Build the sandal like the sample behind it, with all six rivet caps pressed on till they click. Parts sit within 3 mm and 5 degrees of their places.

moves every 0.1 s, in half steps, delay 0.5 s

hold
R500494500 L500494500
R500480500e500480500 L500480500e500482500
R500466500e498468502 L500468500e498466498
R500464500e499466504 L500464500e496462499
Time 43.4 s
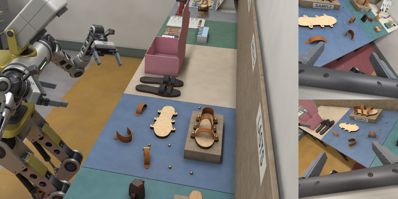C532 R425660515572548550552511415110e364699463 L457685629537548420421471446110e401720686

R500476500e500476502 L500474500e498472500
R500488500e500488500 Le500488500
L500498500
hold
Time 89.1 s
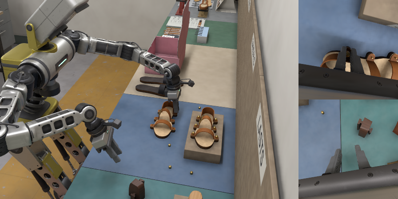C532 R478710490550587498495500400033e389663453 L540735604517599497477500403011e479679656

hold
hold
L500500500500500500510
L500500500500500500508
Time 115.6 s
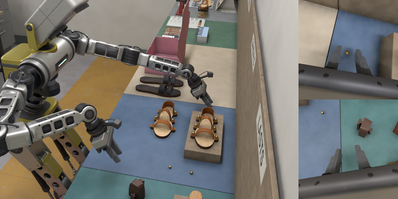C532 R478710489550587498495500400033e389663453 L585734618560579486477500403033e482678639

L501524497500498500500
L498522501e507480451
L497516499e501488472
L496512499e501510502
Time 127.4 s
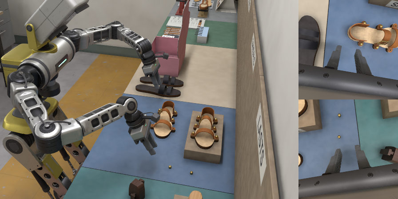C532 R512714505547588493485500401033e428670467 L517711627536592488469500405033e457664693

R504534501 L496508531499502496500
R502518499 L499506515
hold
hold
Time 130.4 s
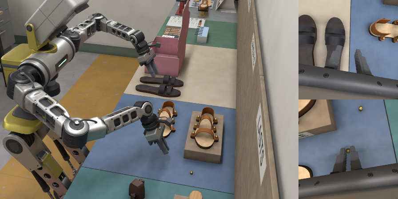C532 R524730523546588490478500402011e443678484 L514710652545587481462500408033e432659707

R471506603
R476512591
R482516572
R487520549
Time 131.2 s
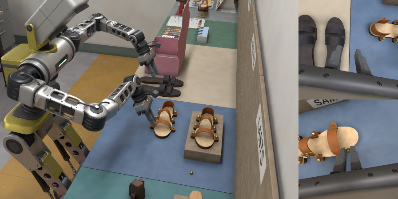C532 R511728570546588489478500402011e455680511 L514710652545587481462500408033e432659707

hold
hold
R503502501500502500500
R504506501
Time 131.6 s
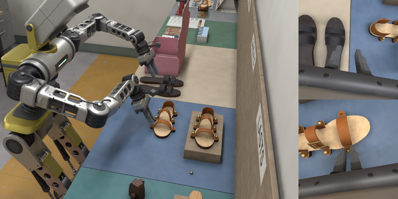C532 R509731578546588489478500402011e455682517 L514710652545587481462500408033e432659707

R503510501
R502510499
R502508499
R500506500
R500506500
R500506500
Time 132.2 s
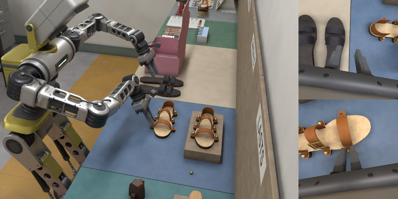C532 R509732578546588489477500403011e455682518 L514710652545587481462500408033e432659707

R500506500
R500506500
hold
hold
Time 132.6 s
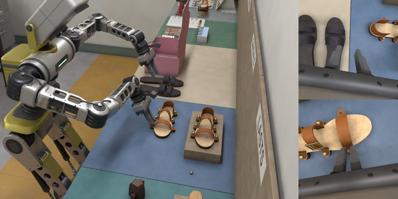C532 R510734578546588489477500403011e455683518 L514710652545587481462500408033e432659707

R500500500500500500510
R500500500500500500508
hold
hold
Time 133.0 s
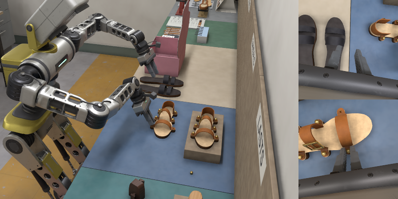C532 R510735578546588489477500403011e455684518 L514710652545587481462500408033e432659707

R500500500501500504500
R498494501504500513500
R496488501506500525500
R498490501506500532500
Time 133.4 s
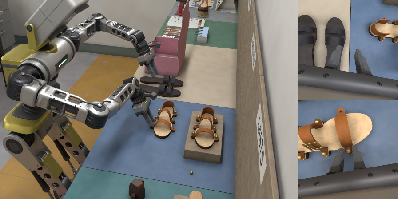C532 R510735578546588489477500403019e455684518 L514710652545587481462500408033e432659707

R498494501506500530500
R498496501504500518500
R498498501503500508500
hold
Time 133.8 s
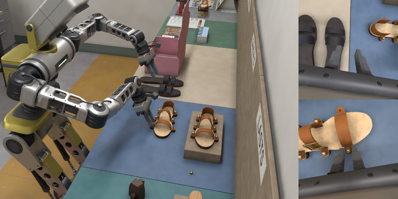C532 R509734578540591491477500403019e455683518 L514710652545587481462500408033e432659707

R500502500500500500481
hold
R500500500
hold
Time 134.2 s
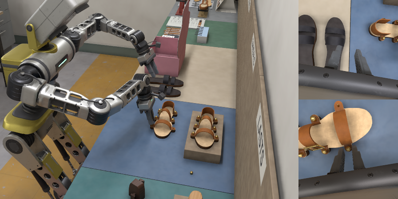C532 R509733578523597494477500403019e456681521 L514710652545587481462500408033e432659707

R500500500
R500506500
R500514500
R500520500
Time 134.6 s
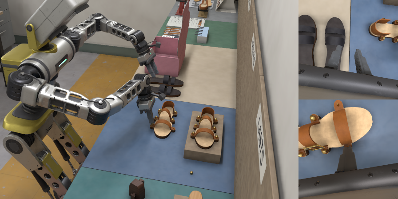C532 R509733578523597495477500403000e456681521 L514710652545587481462500408033e432659707

R500526500500500500500
R500532500
R500536500
R500536500 L502502499500500500500
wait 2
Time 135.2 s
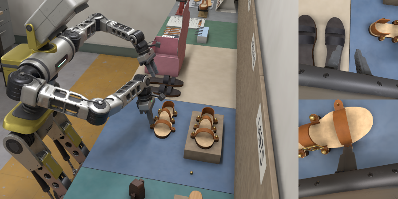C532 R509734578524597495477500403000e456682521 L514710652546587481462500408033e432659707

hold
R500514500
R501492497
R506466492501500502500
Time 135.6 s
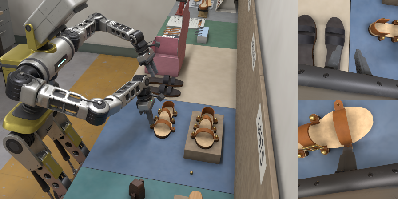C532 R509735578525597494477500403000e456682521 L513710652546587481462500408033e432659707

R511442482501500496500 L500498500
R523438456500500494500
R536444431498500494533
R545456415498500494500
R547468408497500492500
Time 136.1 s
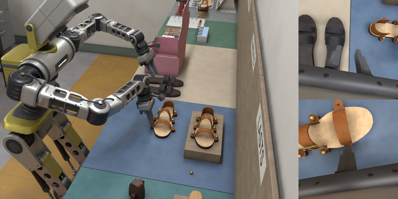C532 R509734578523597494477500403000e456682521 L514710652546587481462500408033e432659707

R550478405499500492500
R550488405499500492500
R550494403497500492500
R550498403497500492500
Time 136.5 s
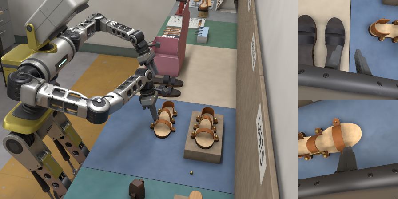C532 R514722569527596494477500403012e457675514 L514710652546587481462500408033e432659707

R550504405497500492500
R550512405497500492500
R550518405497500492500
R549524408499500492500
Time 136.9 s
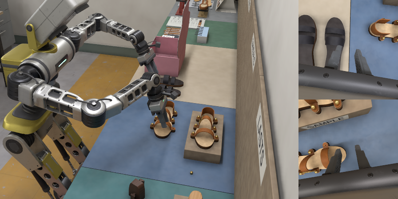C532 R525717549532594493477501403033e455672503 L514710652546587481462500408033e432659707

R544534411499500492500
R540542419497500492500
R534548438497500492500
R524550458498500494500
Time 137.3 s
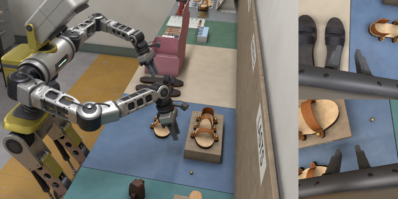C532 R535717528537592491477500403033e452671497 L514710652546587481462500408033e432659707

R514544478499500496500
R506534492499500496500
R502520499
hold
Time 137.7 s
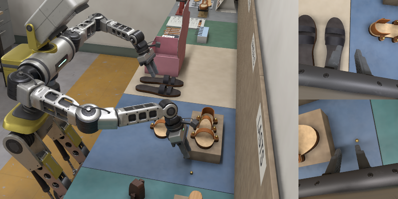C532 R545724509542590491477500403033e452673497 L514710652546587481462500408033e432659707

hold
hold
hold
R502510499
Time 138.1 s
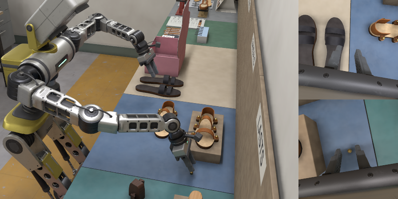C532 R549733503545589490478500403033e453676501 L514710652546587481462500408033e432659707

R503520497499500498500
R504524499
R502520499
R501514502
R500510500
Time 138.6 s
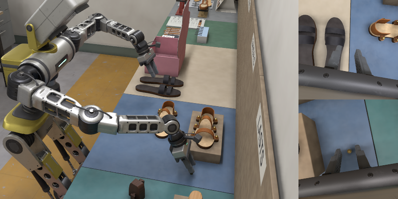C532 R549734503545589490478500403033e453677501 L514710652546587481462500408033e432659707

hold
hold
R500500500500500500467
hold
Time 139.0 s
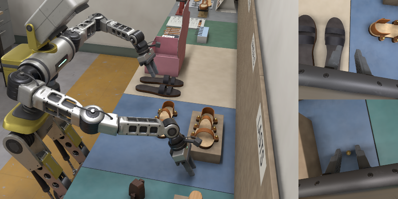C532 R549738502546588490478500403033e453678504 L514710652546587481462500408033e432659707

hold
hold
hold
hold
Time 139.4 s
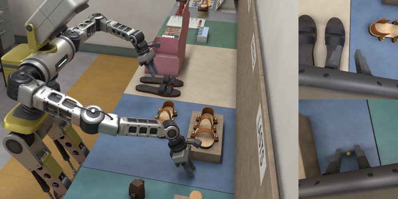C532 R549740502546588490478500403033e453679504 L514710652546587481462500408033e432659707

R500480500
R500458500
R500432500
R500414506
R496402520
R493404540
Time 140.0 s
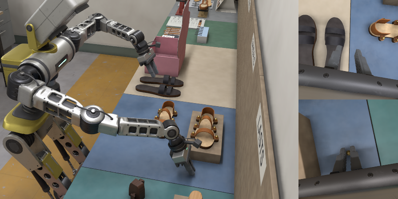C532 R549740502546588490478500403011e453679504 L514710652546587481462500408033e432659707

R489418561
R485434581
R483454594
R481468601
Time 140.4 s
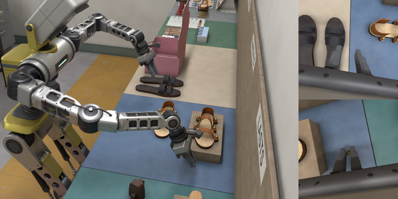C532 R549726503546588489478500403011e453673499 L514710652546587481462500408033e432659707

R481484606
R479498608
R481512606
R480524604
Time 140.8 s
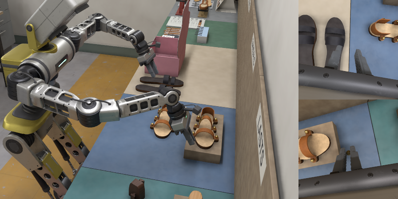C532 R547708515546588489478500403011e453666498 L514710652546587481462500408033e432659707

R481538601
R482546597
R484560585
R486570570
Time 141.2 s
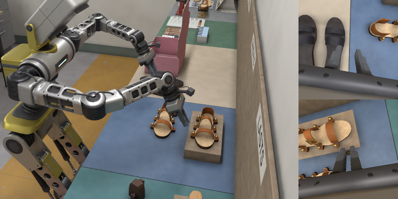C532 R543704538546588489478500403011e456664506 L514710652546587481462500408033e432659707

R489572550
R494566532
R497552516
R498538507
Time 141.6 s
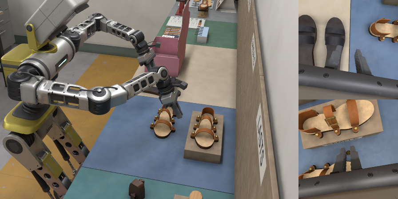C532 R539711560546588489478500403011e459667518 L514710652546587481462500408033e432659707

R500520500
hold
hold
hold
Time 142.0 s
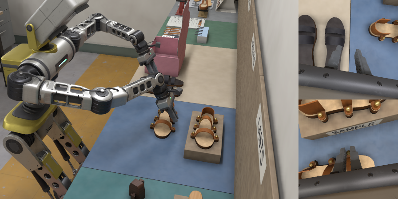C532 R536726571546588489477500403011e458674528 L514710652546587481462500408033e432659707

R498504501
R496508501
R496510499
R497508499
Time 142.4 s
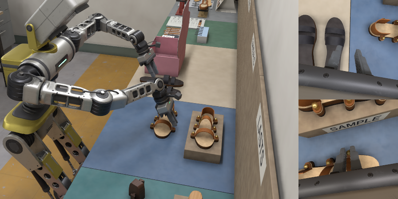C532 R536731572546588490478500403011e458676530 L514710652546587481462500408033e432659707

R498508501
R498508501
R500506500
R500506500
R500506500
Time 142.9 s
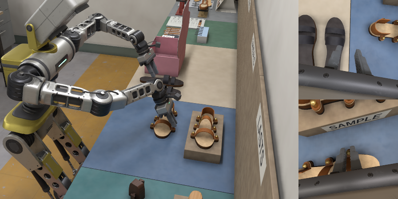C532 R536733572546588490478500403011e457677529 L514710652546587481462500408033e432659707

R500506500
hold
hold
hold
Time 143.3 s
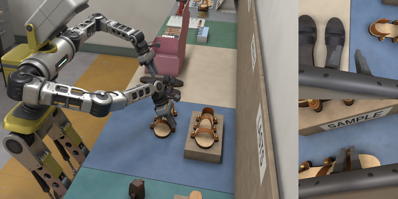C532 R535734572546588489478500403011e457678529 L514710652546587481462500408033e432659707

R500500500500500500510
R500500500500500500508
hold
hold
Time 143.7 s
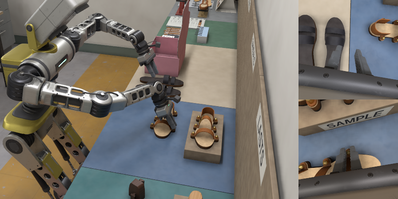C532 R535735572546588489478500403011e457678530 L514710652546587481462500408033e432659707

R500496500502496506500
R500488500503492516500
R501486502503488522500
R499490503503486522500
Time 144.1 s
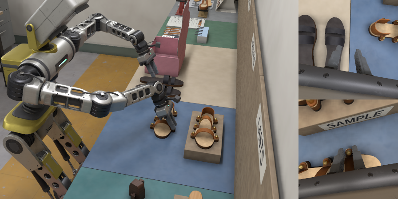C532 R535735572546588489478500403019e457678530 L514710652546587481462500408033e432659707

R498494501504488518500
hold
hold
hold
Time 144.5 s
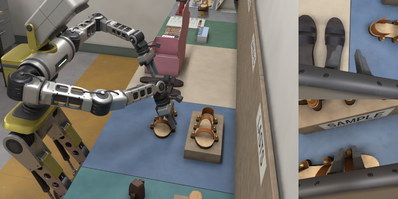C532 R535734572540592493481500402019e457677531 L514710652546587481462500408033e432659707

R502500499498500501481
hold
R500500500
hold
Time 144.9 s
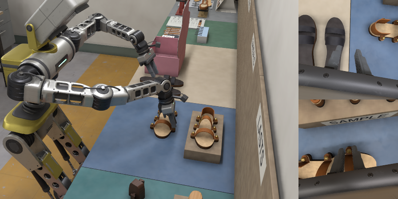C532 R535733572530595497488500401019e458674536 L514710652546587481462500408033e432659707

R500504500
R500510500
R500516500
R500524500
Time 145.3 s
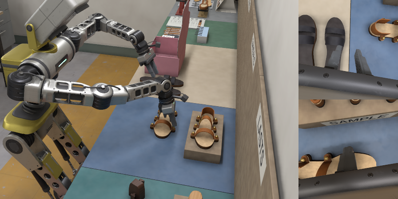C532 R535733572530595496488500401000e458674537 L514710652546587481462500408033e432659707

R500530500
R499536498
R499538498
hold
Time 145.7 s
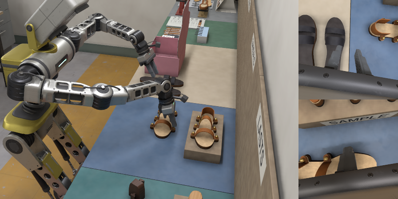C532 R535733572530595496488500401000e457674537 L514710652546587481462500408033e432659707

hold
R499516498
R499494498
R496464495502500499500
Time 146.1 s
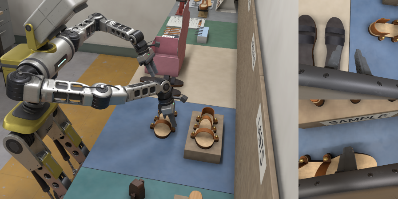C532 R535734572531595496488499401000e457675538 L513710652546587481462500408033e432659707

R492434490501500496533
R481422468500498494500
R466422448500498494500
R453434429500498494500e488494384
R444448422500498494500
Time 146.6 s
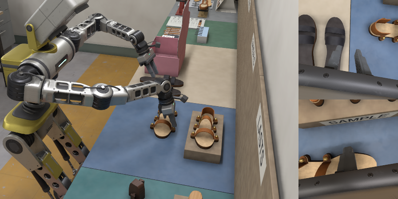C532 R535734572530595496488499401000e458674537 L514710652546587481462500408033e432659707

R440464415500498494500
R437474412498498494500
R437486412498498494500
R439496413500498494500
